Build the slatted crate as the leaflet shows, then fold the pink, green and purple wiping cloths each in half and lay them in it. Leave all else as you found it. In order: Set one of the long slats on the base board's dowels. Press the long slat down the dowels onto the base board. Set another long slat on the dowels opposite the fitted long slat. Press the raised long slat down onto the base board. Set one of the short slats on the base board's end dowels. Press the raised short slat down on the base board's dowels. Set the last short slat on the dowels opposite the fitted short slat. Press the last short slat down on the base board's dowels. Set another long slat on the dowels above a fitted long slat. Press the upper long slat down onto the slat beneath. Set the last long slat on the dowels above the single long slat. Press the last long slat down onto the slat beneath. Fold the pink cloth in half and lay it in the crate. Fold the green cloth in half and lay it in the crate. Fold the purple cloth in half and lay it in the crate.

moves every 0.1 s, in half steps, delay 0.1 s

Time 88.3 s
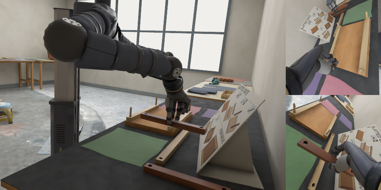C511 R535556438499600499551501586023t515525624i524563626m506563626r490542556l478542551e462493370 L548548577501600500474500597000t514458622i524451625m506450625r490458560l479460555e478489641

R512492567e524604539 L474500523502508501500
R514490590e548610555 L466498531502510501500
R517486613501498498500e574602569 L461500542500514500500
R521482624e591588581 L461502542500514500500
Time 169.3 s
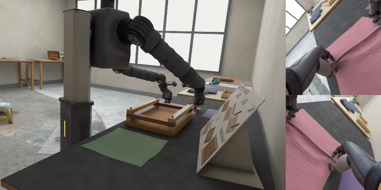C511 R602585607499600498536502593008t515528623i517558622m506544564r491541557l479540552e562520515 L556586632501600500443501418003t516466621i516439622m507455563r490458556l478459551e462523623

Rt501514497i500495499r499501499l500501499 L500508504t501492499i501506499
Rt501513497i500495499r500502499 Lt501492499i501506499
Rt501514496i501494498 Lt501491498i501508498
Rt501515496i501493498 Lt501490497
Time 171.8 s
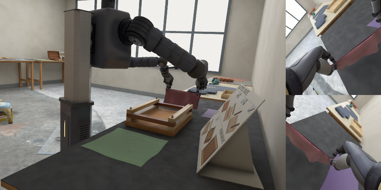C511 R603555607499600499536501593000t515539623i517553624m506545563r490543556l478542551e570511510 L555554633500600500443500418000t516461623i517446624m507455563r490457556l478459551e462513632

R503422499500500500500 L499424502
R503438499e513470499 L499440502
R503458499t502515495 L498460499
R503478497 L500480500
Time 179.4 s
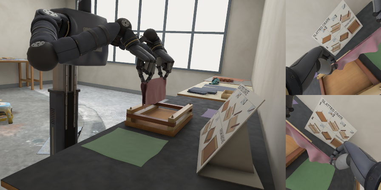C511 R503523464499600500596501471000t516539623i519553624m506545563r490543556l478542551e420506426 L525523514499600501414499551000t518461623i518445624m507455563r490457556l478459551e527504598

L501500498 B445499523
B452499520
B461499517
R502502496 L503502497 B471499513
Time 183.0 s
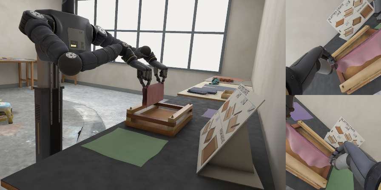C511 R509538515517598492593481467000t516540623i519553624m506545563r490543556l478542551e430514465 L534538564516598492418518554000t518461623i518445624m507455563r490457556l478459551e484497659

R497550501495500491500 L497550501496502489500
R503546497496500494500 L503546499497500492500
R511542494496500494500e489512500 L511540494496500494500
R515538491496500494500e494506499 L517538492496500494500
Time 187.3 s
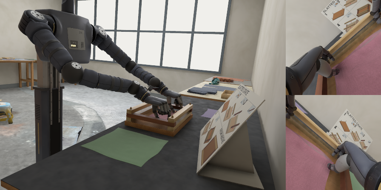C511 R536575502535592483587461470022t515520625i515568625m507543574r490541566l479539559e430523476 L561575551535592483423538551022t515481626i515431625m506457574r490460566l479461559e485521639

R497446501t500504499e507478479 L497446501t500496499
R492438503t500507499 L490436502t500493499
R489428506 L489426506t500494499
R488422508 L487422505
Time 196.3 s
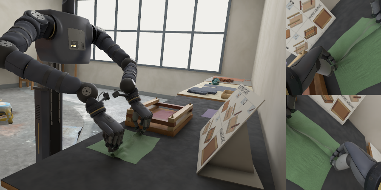C511 R482582425499600500593502465000t515540622i517550622m507545563r490543556l478542551e384507433 L507583472499600501418499557000t515463623i518447623m507455562r490457556l478458551e484515566

R498460499t500497502i498508503m500499508r500497507l501497506e492476490 L500460504
R501470498t501499502i499505503m500499511r500497510l501497509 L500470500
Rt500500502i499504503
R500500500t500503501i500499501
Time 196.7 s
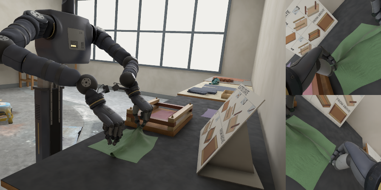C511 R482577425499600500593501464000t515539624i516555625m507543573r490540565l479539559e383503431 L507577473499600501418499557000t515463623i518447623m507455562r490457556l478458551e486513567

Rt500504500i500496500 L500500500
hold
Rt501508497i501492497m500500499r500500499l500500499
Rt502515494i503485494m500500497r500500497l500500497
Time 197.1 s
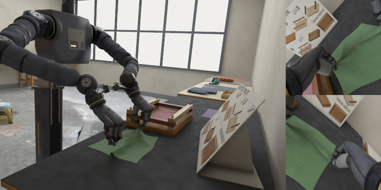C511 R482577425499600500593501464000t515542624i516553625m507544573r490540565l479539559e383503431 L507577473499600501418499557000t515463623i518447623m507455562r490457556l478458551e486513567

Rt501507498i501493498l501500497
Rt500504499i500496499m500500497r500500497
Rt500503499i500497499m500500497r500500497l501500498
Rm500500497
Rt501502499i501499499 L500502500
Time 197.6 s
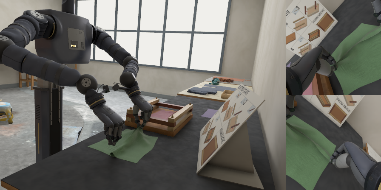C511 R482577425499600500593501464000t515542624i516553626m507544569r490540562l479539556e383503431 L507577473499600501418499557000t515463623i518447623m507455562r490457556l478458551e486513567

R500502500t500492500i499507500m500500502r500500502l500500501 L500506500
R500504500t500482500i498517500m500500505 L499508502
R500504500t500480500i498519500m500500506l500500502 L499510502
R498504499m500499503r500500502l500500502 L499512502
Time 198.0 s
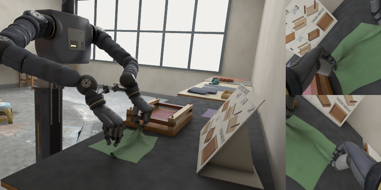C511 R482577425499600500593501465007t515531624i516563626m507544572r490540563l479539556e383504432 L507578473499600501418499557000t515463623i518447623m507455562r490457556l478458551e485514567

R498506499m499500502r500500502 L500514500
R498506499r500500502l500500502 L500514500
R500506500r500500502 L499512502
R500506500 L501512503
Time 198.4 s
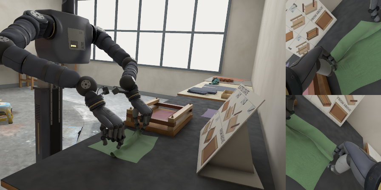C511 R481578425499600500593501465023t515521624i515573625m506543575r490540565l479539559e383504432 L507581473499600501418499557000t515463623i518447623m507455562r490457556l478458551e484515566

R499506502 L502512501
R499504502 L500512500
R500504500t500501500 L500510500
L499508502
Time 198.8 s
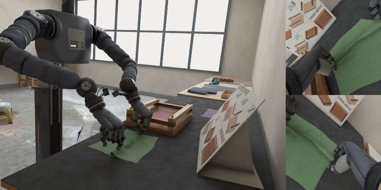C511 R481580425499600500593501464023t515521624i515573625m506544575r490540566l479539559e383505432 L507584473499600501418499557000t515463623i518447623m507455562r490457556l478458551e483516566

hold
hold
hold
R497506501t500501500i500499500
R497512501501500498500t501507499i501493499m500500498r500500499l500500499
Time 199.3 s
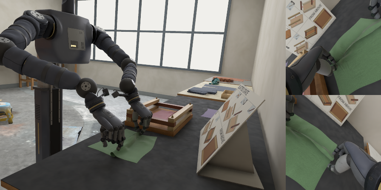C511 R481580425499600500593501465022t515521624i515573625m506544575r490540566l479539559e383505432 L507584473499600501418499557000t515463623i518447623m507455562r490457556l478458551e483516566

R497516501t500502500i500498500m500500499r500501500l500500501
R498516499t501508499i501492499m500500498r500501498l500500499
R500516500t500500501i500499500m500500501r500500501l500500501
R499516502t500507499i500491498m500500499r500500498l500500498
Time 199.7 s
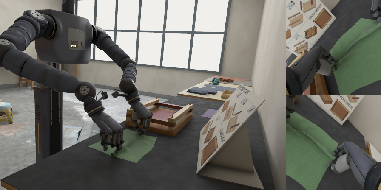C511 R481584425500600501593501464013t516528623i516568625m506543573r490541565l478539559e383507433 L507584473499600501418499557000t515463623i518447623m507455562r490457556l478458551e483516566

R499518502t499496501i499503501m500500502r500500501l500500501
R500514500i499504501m500500501
Rt500494501i499506502
Ri499507501
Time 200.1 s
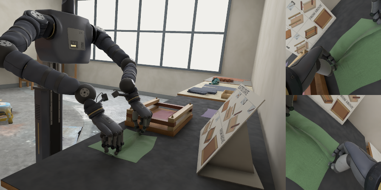C511 R481585425500600500593500464012t515528624i515566625m506543574r490541566l478539560e384507433 L506584474499600500418499557000t515463623i518447623m507455562r490457556l478458551e483516566

Rt500493501i499508501
Rt500493501i499509501
Rt500499501i499502501
Rt500502501i500499501
Rt500503501i500498501
Rt500504500i500497500
Rt500502500i500499500
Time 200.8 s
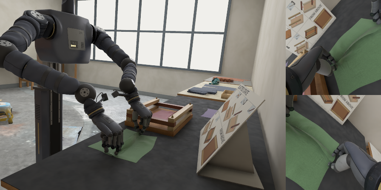C511 R481585425500600501593500465012t515528625i515566625m506543574r490541566l478539560e384507433 L506584474499600500418499557000t515463623i518447623m507455562r490457556l478458551e483516566

Rt500507498i500494498m500500499r500500499l501500499
Rt501512497i501490497m500500497r500500497l501500497
Rt501513497i502488497
Rm500500497r500500497
Rm500500497r500500497l501500497
Rm500500497
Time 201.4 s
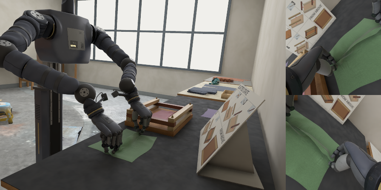C511 R481585425499600501593501464005t515531624i517557623m506543571r490541563l479539557e384507433 L506584474500600500418499557000t515463623i518447623m507455562r490457556l478458551e483516566

Rt501511497m500500497r500500497
Ri500498500m500500497r500500497l500500498
Rt501513496i500496499m500500497l500500498
Rt502518495i501491497m500500497r500501497
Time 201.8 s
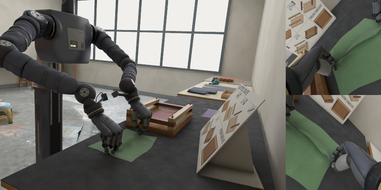C511 R481585425499600501594501465002t515532624i517555623m506543566r491540559l479539554e384507433 L506584474499600500418499557000t515463623i518447623m507455562r490457556l478458551e483516566

R502514496499500502500t502518494i501490496l500501498
Rt502518494m500501498
Rt502518494r499501499
R501512498l500501499
Rm500501499r499501499
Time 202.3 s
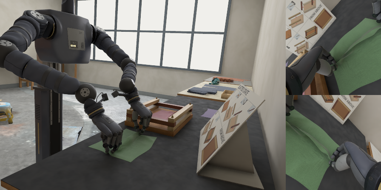C511 R481585425499600501594501465000t515534624i517553622m506545563r490542556l478541551e384507433 L506584474499600500418499557000t515463623i518447623m507455562r490457556l478458551e483516566

Rt502518494i502491497r500501499
Rl500501500
hold
R501512498502500501500i501490496r500501500
Rt502516494
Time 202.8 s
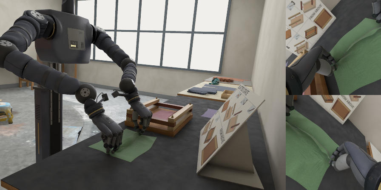C511 R481585425499600501594501465000t515536623i518553623m506545563r490543556l478542551e384507433 L506584473499600500418499557000t515463623i518447623m507455562r490457556l478458551e483516566

R498512499
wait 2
R499504497 L503496497
R499494497 L503490497
R499484497 L501486498
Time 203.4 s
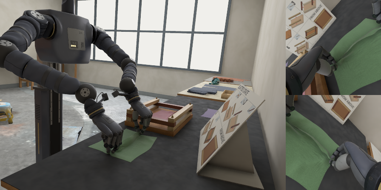C511 R481584425499600501594502465000t515537623i517553623m506545563r490543556l478542551e384507433 L507583473499600501418499557000t515463623i518447623m507455562r490457556l478458551e483516566

R499478497498500499500t502516495 L501484498
R500474500 L499484497
R500478500i502489496 L500486500
R500488500i502488495
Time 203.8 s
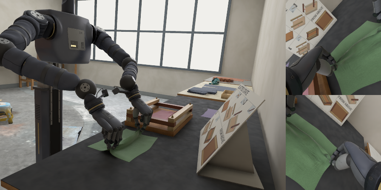C511 R481580425499600500594501465000t515539623i517554623m506545563r490543556l478542551e383506432 L507580473499600501418499557000t515463623i518447623m507455562r490457556l478458551e484515566

R502496501t502515494
Rt502516494i502487495
L498500499
hold
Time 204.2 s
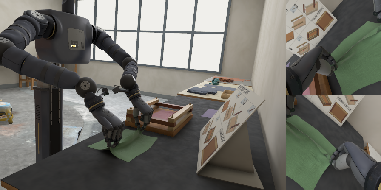C511 R481579425499600501594501465000t515539623i517554624m506545563r490543556l478542551e382505432 L507580473499600501418499557000t515463623i518447623m507455562r490457556l478458551e485515567

hold
R500488500 L500486500
R500470500 L500470500
R500448500 L500448500499500502500e519476506
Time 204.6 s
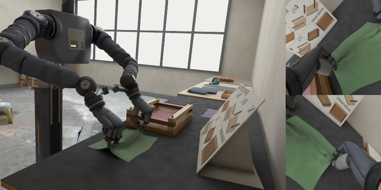C511 R481577425499600501594501465000t515539624i517554624m506545563r490543556l478542551e382505432 L507577473499600501418499557000t515463623i518447623m507455562r490457556l478458551e485514566

R499432502 L499432502e524468506
R498422499 L501422503e524466506
R500422500 L499422502
R500422500 L500422500
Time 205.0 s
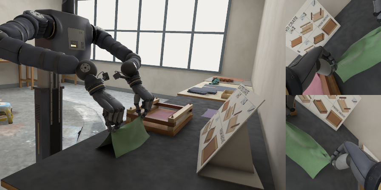C511 R481562424499600500594501465000t515539624i517554624m506545563r490543556l478542551e380499430 L507562473499600500418499557000t515463623i518447623m507455562r490457556l478458551e489508568

R500422500e493468490 L502422501
R500422500e493466490 L500422500
R499428502e499470493 L500426500
R499444502 L500444500
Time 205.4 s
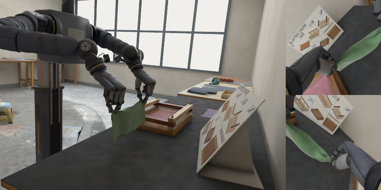C511 R481543425499600500594501465000t515539624i517554624m506545563r490543556l478542551e378490427 L507543473499600500418499557000t515463623i518447623m507455562r490457556l478458551e494499568

R500462500 L500464500
R500482500 L500484500
hold
R500502500 L500500500
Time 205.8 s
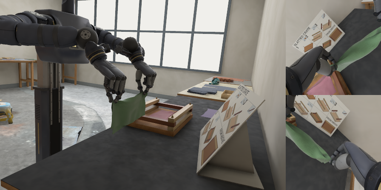C511 R481538425499600500594501465000t515539624i517554624m506545563r490543556l478542551e378489427 L507538473499600500418499557000t515463623i518447623m507455562r490457556l478458551e494497568

hold
hold
hold
R499498502 L501498503
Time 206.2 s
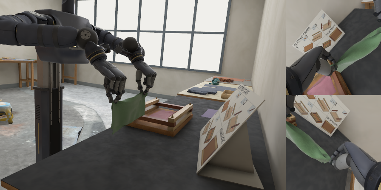C511 R481538425499600500594501465000t515539624i517554624m506545563r490543556l478542551e378489427 L507538473498600500418499557000t515463623i518447623m507455562r490457556l478458551e494497568

R502486505 L501488507
R506474516501500498500 L504474515
R512466541499500497500 L510466540499500497500
R518464563497500497500 L517464565e532486561
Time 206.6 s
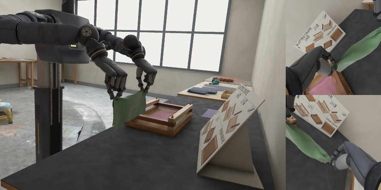C511 R482534429500600501594500465000t515539624i517554624m506545563r490543556l478542551e379488427 L508533477499600500418499557000t515463623i518447623m507455562r490457556l478458551e497496572

R522464573497498497500 L521464575499498497500
R523466576499498497500 L522468578499498497500
R523472576499500497500 L520474577499500497500
R523478576499500497500e544498509 L520478577499500497500
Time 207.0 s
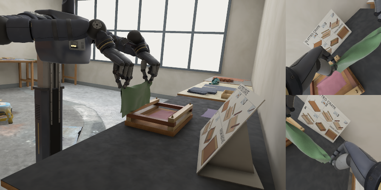C511 R487527443503600499594497465000t515539624i517554624m506545563r490543556l478542551e385488427 L513527492502600499417502556000t515463623i518447623m507455562r490457556l478458551e502494583

R524486579499500497500e550496512 L522486578499500497500
R523490581 L523492581499500497500
R524496583499498497500 L523496581e505496581
R525498581 L523498581501500498500e501490584
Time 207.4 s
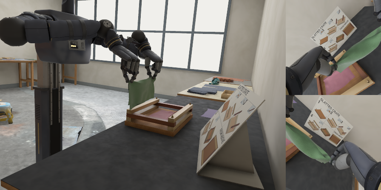C511 R493524460504600498594495465000t515539624i517554624m506545563r490543556l478542551e396488430 L518524509504600498417505556000t515463623i518447623m507455562r490457556l478458551e505494601

R524500579498500499500 L523500581
R523500581499500497500 L523500581499500497500
R522500582 L523500581
R523500581499500497500 L523500581
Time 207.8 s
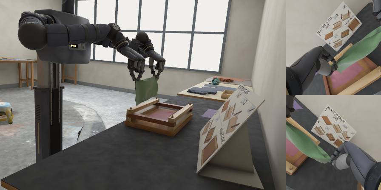C511 R498524478506600497594493466000t515539624i517554624m506545563r490543556l478542551e409490435 L523524527506600497417507556000t515463623i518447623m507455562r490457556l478458551e505493620

R523498581 L523500581499498497500
R523500581499500497500e559500544 L523500581
R523500581497498497500e555500544 L523500581499500497500
R523500581497498497500e556500552 L521500580499500497500
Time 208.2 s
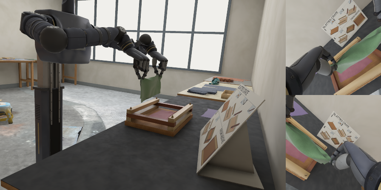C511 R504524496508600496594491466000t515539624i517554624m506545563r490543556l478542551e422491444 L529524545507600496417508555000t515463623i518447623m507455562r490457556l478458551e500491638

R523500581500500496500e552502554 L521500580499498497500
R522500573500500496500e546504554 L521500575497498497500
R514508550499500497500e529506537 L514508552499500497500
R505516527 L507516527
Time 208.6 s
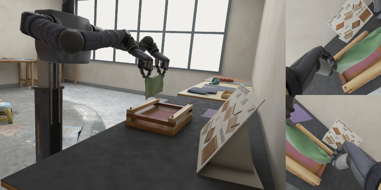C511 R509524513511599495594488467000t515539624i517554624m506545563r490543556l478542551e434492456 L534524562510599495417511554000t515463623i518447623m507455562r490457556l478458551e491487655

R501514507 L503512508
hold
hold
hold
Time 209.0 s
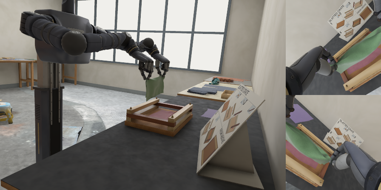C511 R510526515511599495594488467000t515539624i517554624m506545563r490543556l478542551e436493459 L534527564510599495417511555000t515463623i518447623m507455562r490457556l478458551e489487658

L499500502
hold
R500500500
R500506500499500497500 L498506499499500497500
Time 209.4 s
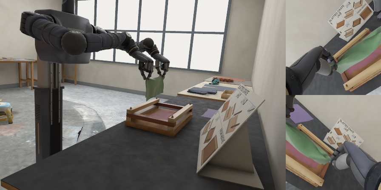C511 R510526515511599495594488467000t515539624i517554624m506545563r490543556l478542551e436493459 L534527564510599495417511555000t515463623i518447623m507455562r490457556l478458551e489487658

R497520501497500497500 L497520501497500497500
R495534502498500495500 L495534502496500494500
R495546502497500492500 L495546502495500491500
R495554502495500491500 L495552502495500491500
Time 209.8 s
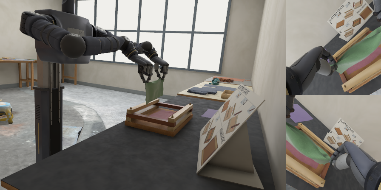C511 R509532515514599493593484467000t515539623i517554624m506545563r490543556l478542551e435495459 L534532564514599493417515554000t515463623i518447623m507455562r490457556l478458551e487488659

R495554502495500491500e490528502 L494554504495500491500
R497552503495500491500e491522500 L495552502496500489500
R500550500495500491500 L498548499497500492500
R506544496497500492500 L504544495496500494500
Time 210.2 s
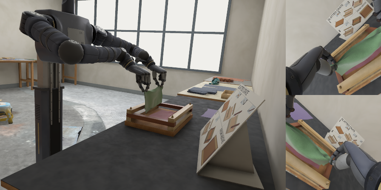C511 R509545516522597489592476468000t515539623i516554624m506545563r490543556l478542551e432503460 L533545564521597489419523554000t515463623i518447623m507455562r490457556l478458551e484493661

R514540493499500493500 L511542494497500492500
R518536490498500495500 L517538492498500495500e505516489
R520534489497500497500 L522532490498500495500
R525530487498500495500 L525528487498500495500
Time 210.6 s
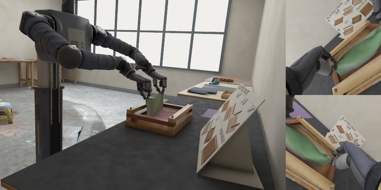C511 R513553513526596487591472468000t515539623i516554624m506545563r490543556l478542551e431507461 L537553563526596487420528553000t515463623i518447623m507455562r490457556l478458551e485497659

R527528488498500495500 L526528486497500497500
R527528488497500497500e505502509 L528528486497500497500
R525528487497500497500 L528526486498500495500
R526526486498500495500 L527528488
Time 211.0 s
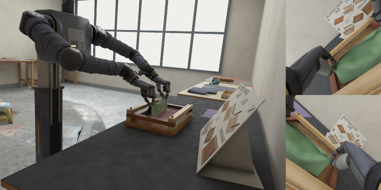C511 R518559511528595486590469469000t515539623i516554624m506545563r490543556l478542551e432508462 L542559560528595486421531553000t515463623i518447623m507455562r490457556l478458551e486501655

R525528487 L525528487499500497500
R528526486500500496500 L525528487498500495500
R528528486498500495500 L527528488
R525528487 L528528486497500497500
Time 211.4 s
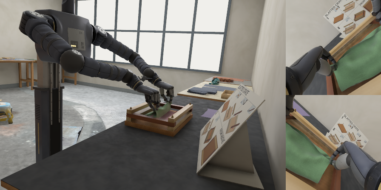C511 R525565508531594485589466469000t515539623i516554624m506545563r490543556l478542551e432511465 L548565557531594485422534553000t515463623i518447623m507455562r490457556l478458551e487506651

R525528487499500497500 L528526486497500497500i501511496
R528526486498500495500 L525528487498498495500
R528528486498500495500 L525528487t502486496
R525526489e509504519 L525526487499500497500t502485495
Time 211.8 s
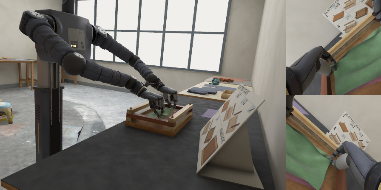C511 R532572504534593483588463470000t515539623i516554624m506545563r490543556l478542551e433514470 L555573553533593484423537551000t515463623i517448623m507455562r490457556l478458551e488512644

R520522489499500497500 L523520488497500497500i502511495
R517514492 L517516492t502485495i502512495
R506508496499500497500
R501502498i503486494 L500500500501500498500
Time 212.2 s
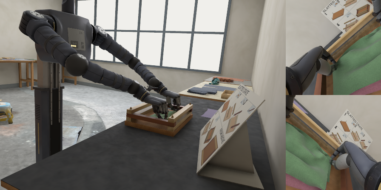C511 R535575503535592483587461470000t514539623i516554624m506545563r490543556l478542551e434514473 L559576551534592482423538551000t515462623i517447624m507455562r490457556l478458551e488515640

Lt502484495i502513495
Lt502484494
R500502500t501515495i501487495 Lt502486495i502512495m500500501
Rt501505498i499496498m500499504r500498502l501499502 Lt502495497i501503498m500500503r500501502l501501502
Rt500492500i498508500m500499506r500498504l501499503 Lt501507500i499491501m500501508r500502507l500501503
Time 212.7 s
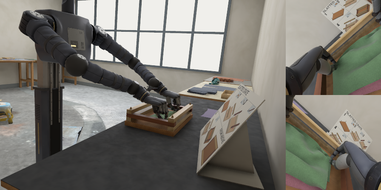C511 R535576503536592483587461470000t515540623i517555624m506545563r490543556l478542551e434515473 L559576552535592483423539551000t515462624i517447624m507455563r490457556l478458551e488515640

Rt500486501i498513501m500499507r500498506l500498505 Lt500512501i498485502m500501506r500502506l500501505
Rt500484501i498515501 Lt500514502i498484502l500501504
Rt500488501i499509501 Lt500509501i499491501m500500502r500500502
Ri499503500m500500502r500500502l500500502 Lt500506501m500500502r500500502l500500502
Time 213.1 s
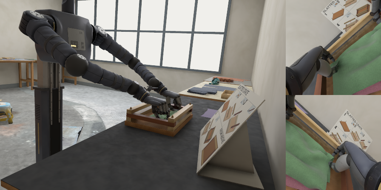C511 R535576503536592483587461470013t515528624i515568625m506544570r490541562l478540556e434515473 L559576551535592483423539551012t515471624i515432626m507456569r490459562l478460556e488515640

Rm500500502r500500502 Lt500505501
Rt501495501i500499500m500500502r500500502l501500502 Li500501500m499500502r500500502l500500502
Rm500500502r500500502 Lt500505500m499500502r500500502l501500501
Rm500500502r500500502 Lt500505500m500500502
Rl500500501 Lt500506500m500500502r500501501l501500501
Ll500501501
